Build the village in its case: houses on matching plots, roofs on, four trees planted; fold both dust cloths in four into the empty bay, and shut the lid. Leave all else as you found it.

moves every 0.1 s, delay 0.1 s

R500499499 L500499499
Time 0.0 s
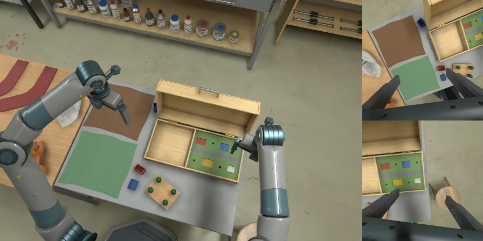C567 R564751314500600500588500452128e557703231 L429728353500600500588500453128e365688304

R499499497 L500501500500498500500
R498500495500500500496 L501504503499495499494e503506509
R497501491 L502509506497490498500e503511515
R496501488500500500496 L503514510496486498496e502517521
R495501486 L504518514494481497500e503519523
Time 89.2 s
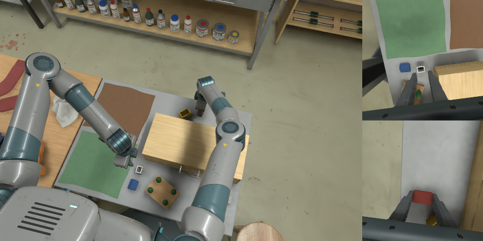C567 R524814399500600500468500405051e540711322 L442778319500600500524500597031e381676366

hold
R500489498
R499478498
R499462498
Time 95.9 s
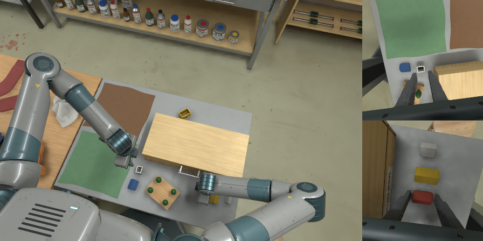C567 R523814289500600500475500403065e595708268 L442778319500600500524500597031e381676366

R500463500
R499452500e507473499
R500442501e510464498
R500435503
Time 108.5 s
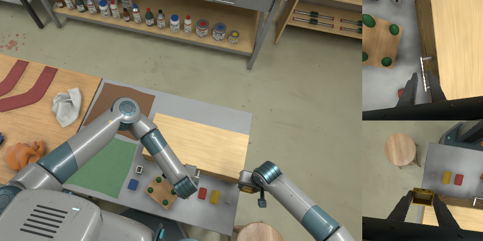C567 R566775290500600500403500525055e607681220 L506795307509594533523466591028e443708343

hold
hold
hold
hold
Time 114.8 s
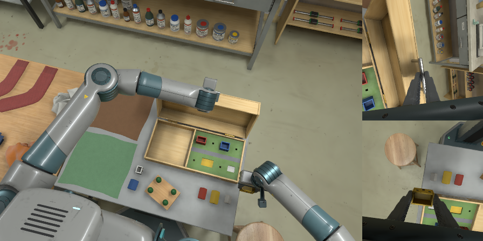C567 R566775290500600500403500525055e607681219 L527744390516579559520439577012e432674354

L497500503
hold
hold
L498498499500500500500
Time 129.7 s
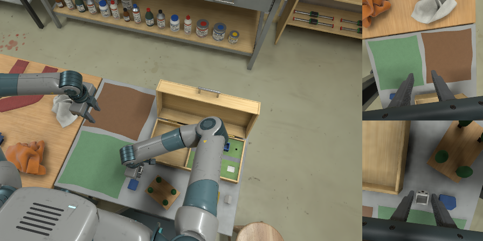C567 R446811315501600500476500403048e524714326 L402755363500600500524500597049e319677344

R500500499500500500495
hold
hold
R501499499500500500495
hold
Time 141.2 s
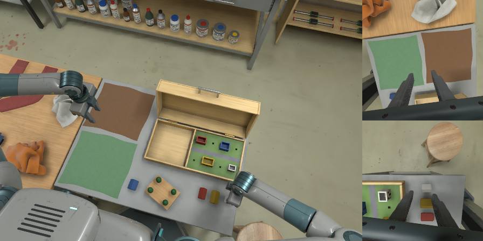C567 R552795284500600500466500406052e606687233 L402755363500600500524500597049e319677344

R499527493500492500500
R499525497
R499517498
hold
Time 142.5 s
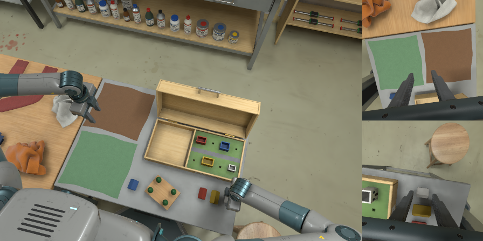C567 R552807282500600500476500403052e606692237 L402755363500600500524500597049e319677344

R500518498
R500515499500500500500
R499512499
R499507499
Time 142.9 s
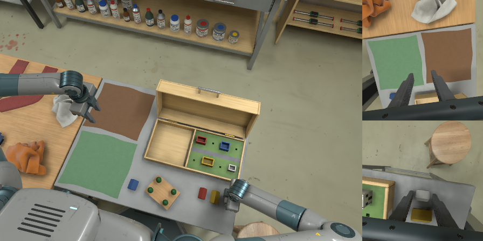C567 R552813282500600500475500403052e605696239 L402755363500600500524500597049e319677344

hold
hold
hold
R500500499500500500496
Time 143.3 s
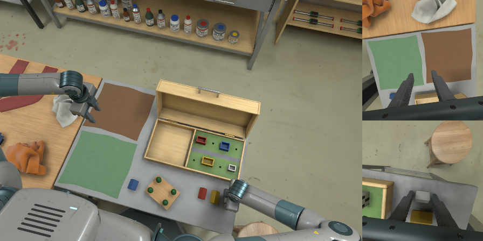C567 R552814282500600500475500403052e605696239 L402755363500600500524500597049e319677344

hold
R500499499500500500496
R499499499
R499499499500500500496
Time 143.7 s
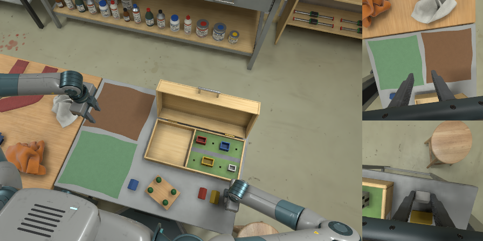C567 R552815282500600500475500403044e605696239 L402755363500600500524500597049e319677344

hold
R499499499500500500496
hold
R500499499500500500496
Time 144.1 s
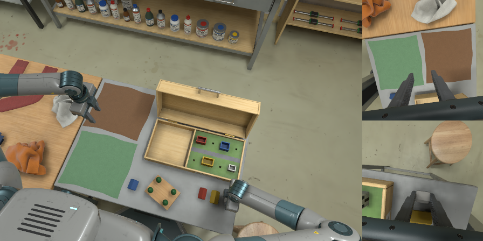C567 R552814282500600500475500403037e605696239 L402755363500600500524500597049e319677344

hold
R500499500500500500496
R499499500500500500505
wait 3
R500490499
R500478499
R500463499
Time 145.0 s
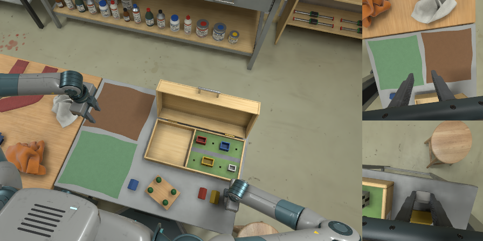C567 R552813282500600500475500403037e605695238 L402755363500600500524500597049e319677344

R499452500500501500500
R500449504500507500500
R501452509500513500500
R502463515500520500500
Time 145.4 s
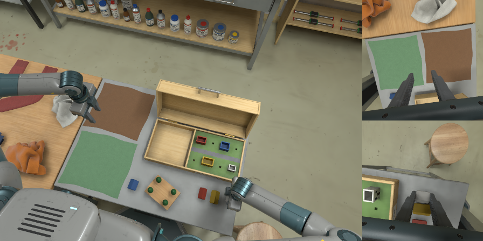C567 R552800283500600500472500404037e606689232 L402755363500600500524500597049e319677344

R502475517500523500500e501491506
R502486519500525500500
R503492519500526500500
R503495519500526500500
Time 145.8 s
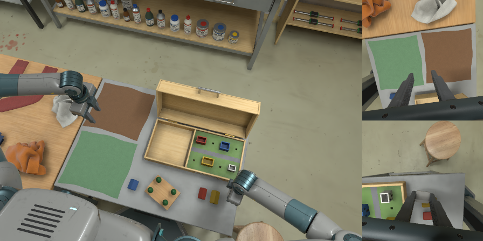C567 R553792288500600500450500413037e606687234 L402755363500600500524500597049e319677344

R503496519500526500500
R502497520500526500500
R502498519500526500500
R502498520501526500500
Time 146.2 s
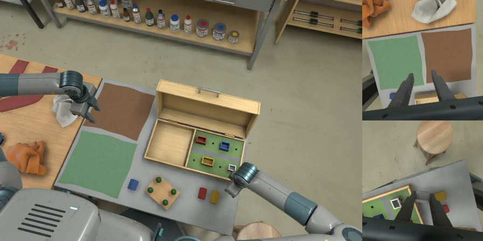C567 R554791293499600500431499428037e606688236 L402755363500600500524500597049e319677344

R503498520501526500500
R503497520501526500500
R503497519500526500500e498499517
R503497519500525500500
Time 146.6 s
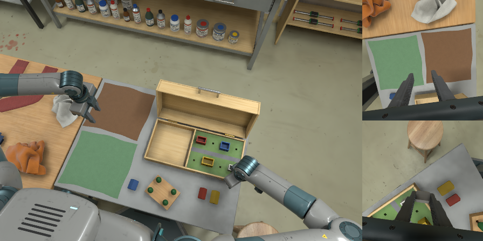C567 R555791301499600500412499453037e606689241 L402755363500600500524500597049e319677344

R503498519500525499500
R503498519500526499500
R503498519500526500500
R503497519500526500500
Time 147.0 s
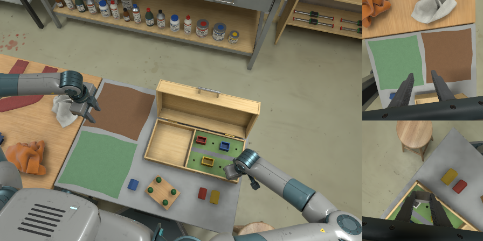C567 R556790306500600500403500475037e605689245 L402755363500600500524500597049e319677344

R503497520501526500500
R502498519500525500500
R502499518501523500500
R502502515500520500500
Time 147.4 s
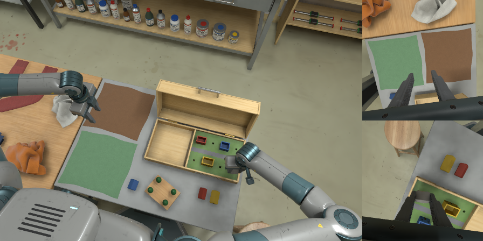C567 R557790313499600500400499506037e604690250 L402755363500600500524500597049e319677344

R502506513500517500500
R501512509500512500500
R500515504
R500513501
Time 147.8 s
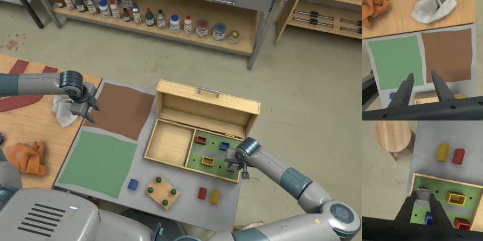C567 R558792317499600500403499523037e603692253 L402755363500600500524500597049e319677344

hold
hold
hold
hold
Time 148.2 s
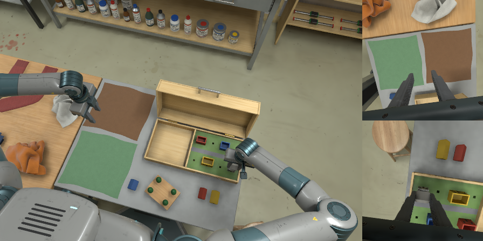C567 R558795317499600500403499525037e603693253 L402755363500600500524500597049e319677344

hold
R499501500500501500500e499498505
R499504500
R498505500
R499506500
R499507499
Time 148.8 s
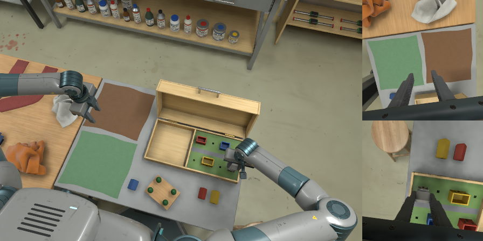C567 R557796317499600500403499525037e603693254 L402755363500600500524500597049e319677344

R499507499
R499507498
R499506499
R500506499
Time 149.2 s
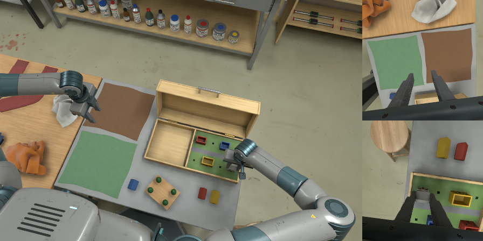C567 R557798317499600500403499525037e602694255 L402755363500600500524500597049e319677344

R500506499
R500507499
R500507499
R499505499
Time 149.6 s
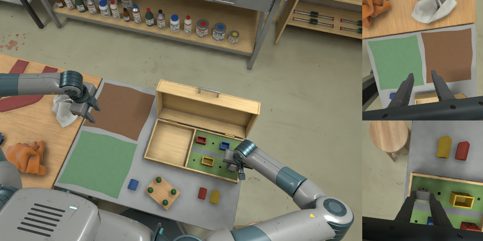C567 R557801317499600500403499525037e602695255 L402755363500600500524500597049e319677344

R499499499
hold
hold
hold
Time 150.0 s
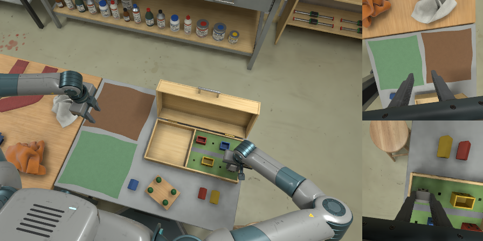C567 R557801317500600500403500525037e602695255 L402755363500600500524500597049e319677344

hold
hold
R500499499500500500513
hold
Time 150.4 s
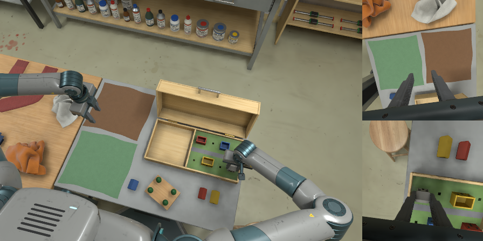C567 R557801317499600500403499525050e602695255 L402755363500600500524500597049e319677344

hold
hold
R499489500
R499479499500499500500
R497469497501496500500
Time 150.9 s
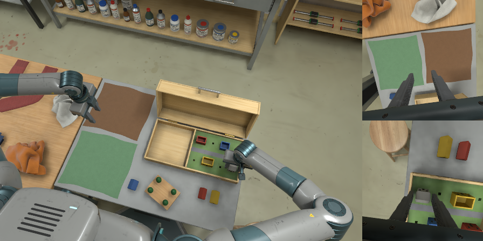C567 R557800317499600500403499525050e602694255 L402755363500600500524500597049e319677344

R495466493501491500503
R492471488500485500500
R490480485500480499504
R489490482500477499500
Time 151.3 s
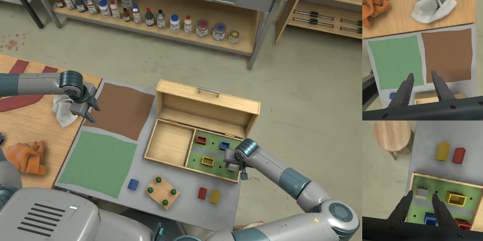C567 R556791315499600501401499516056e604691251 L402755363500600500524500597049e319677344

R488496482500476500500
R487499481500475500500
R488501481499475500503e501498498
R488501481500475500500e500496500
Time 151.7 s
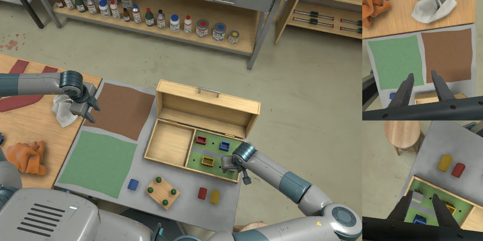C567 R553789310500600501400500490059e604690249 L402755363500600500524500597049e319677344

R488501481500475500500e500498499
R488501481500475500500
R487501481500475500504
R487501481500475500500
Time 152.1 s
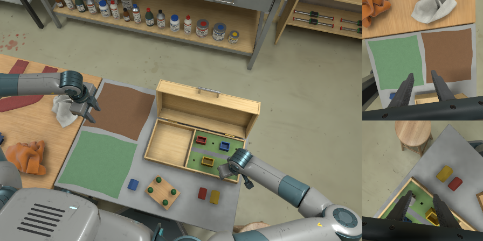C567 R550790305500600501406500467059e604690248 L402755363500600500524500597049e319677344

R488501481500475500500
R488502481500475500500
R488502481500475500504
R487501481500475500500
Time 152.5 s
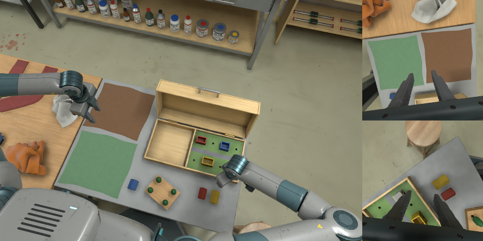C567 R546791299500600501420500441067e605690246 L402755363500600500524500597049e319677344

R488501481500475499500
R488501481500475499500e499500503
R488502481499475499504e500500504
R488502482499475500500e500500503
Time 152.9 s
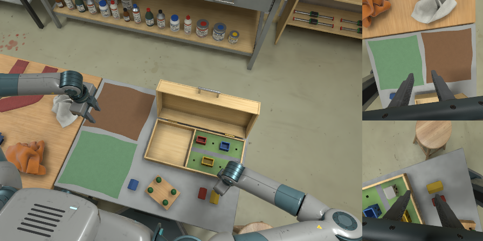C567 R542791293500600501438501421071e605691246 L402755363500600500524500597049e319677344

R488504481499475500500e499503503
R487509481500475500500e498505505
R488516481500476500500
R490529485500481500500
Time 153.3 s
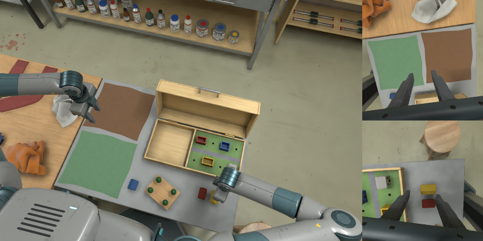C567 R539793288501600500461500408071e604692247 L402755363500600500524500597049e319677344

R493541490500487500503
R496547494
R498546497
R499538498
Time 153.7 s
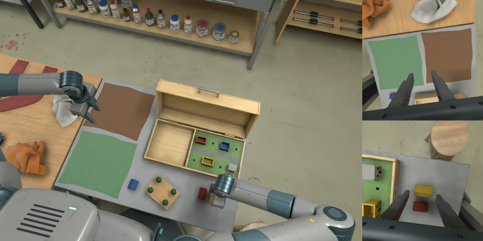C567 R537803285501600500475500403074e603697250 L402755363500600500524500597049e319677344

R499529498e494514511
R500518498e497507507
hold
hold
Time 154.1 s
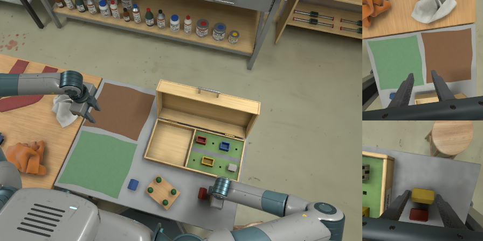C567 R537814285501600500475500403074e601702253 L402755363500600500524500597049e319677344

hold
hold
R499499500500500500496
hold
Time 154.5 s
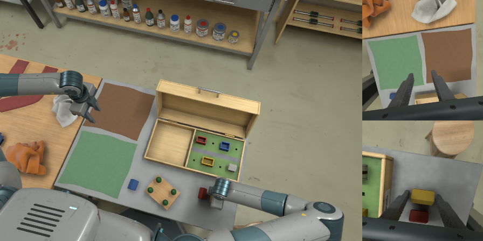C567 R537815285500600500475501403072e601702253 L402755363500600500524500597049e319677344

R499499500500500500496
hold
R500499499500500500496
hold
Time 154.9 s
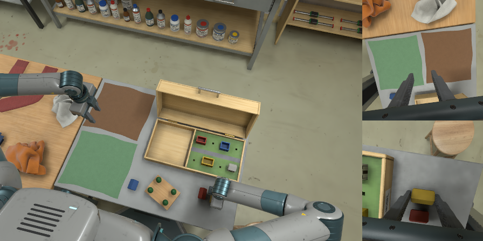C567 R537815285500600500475500403066e601702253 L402755363500600500524500597049e319677344

R500499499500500500496
hold
R500500499500500500496
hold
R500499499500500500496
hold
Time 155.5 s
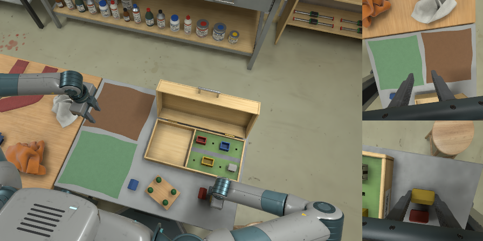C567 R537815285500600500475500403059e601702253 L402755363500600500524500597049e319677344

R499499499500500500505
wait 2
R500490500
R500479502
R501463504
R501453505500501500500
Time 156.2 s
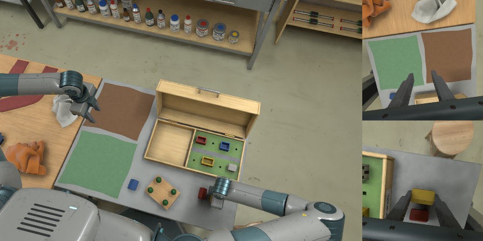C567 R537813285500600500475500403059e601701252 L402755363500600500524500597049e319677344

R500450510500507500500
R498453515500513500500
R497464519500520500500e499485511
R496475522500523500500
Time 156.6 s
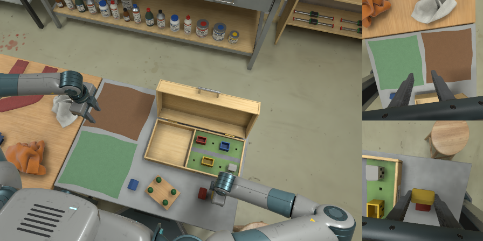C567 R537799288500600500470500405059e603695250 L402755363500600500524500597049e319677344

R495486522500525500500
R495492522500526500500
R495496521500526500500
R495497521500526500500
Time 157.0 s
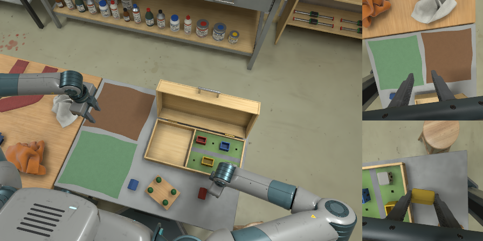C567 R535792295500600500444500417059e602693255 L402755363500600500524500597049e319677344

R495498521501526500500
R495497521501525500500
R495498521501526500500
R495498521500526500500e494502519
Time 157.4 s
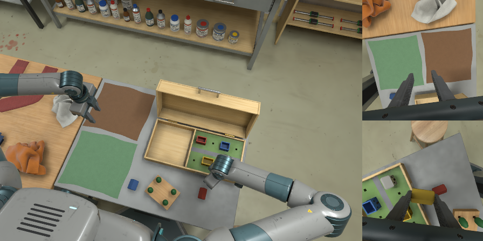C567 R534792302500600500424500435059e601695260 L402755363500600500524500597049e319677344

R494498521500526500500
R495497521500526500500
R495497521500526500500
R495497521500526500500
